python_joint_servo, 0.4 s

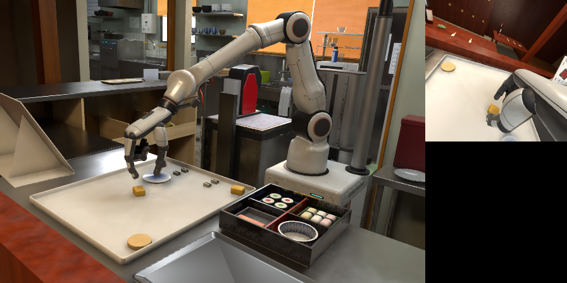R joints 29 15 107 24 26 -35, 647 -241 1015, 8 13 -99, 92 -38 2, 25, tips 21 34 177, 21 99 178, 9 61 105, -14 57 94, -31 56 84. Torso joints 531. Base. Camera 1295 524 1407, -75 -60 -28, -64 77 5
arm.servo_j([0.511, 0.264, 1.869, 0.415, 0.461, -0.617])
arm.gripper.move(0.025)
arm.move_thumb(0.021, 0.034, 0.177)
arm.move_index(0.021, 0.099, 0.178)
arm.move_middle(0.009, 0.061, 0.105)
arm.move_ring(-0.014, 0.057, 0.094)
arm.move_little(-0.031, 0.056, 0.084)
torso.move(0.531)
base.move(0.000, 0.000, 0.000)

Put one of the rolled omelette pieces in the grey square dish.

arm.servo_j([0.567, 0.354, 1.776, 0.421, 0.512, -0.639])
arm.move_index(0.021, 0.100, 0.178)
arm.move_middle(0.009, 0.062, 0.106)
arm.move_ring(-0.015, 0.057, 0.094)
arm.move_little(-0.030, 0.056, 0.084)
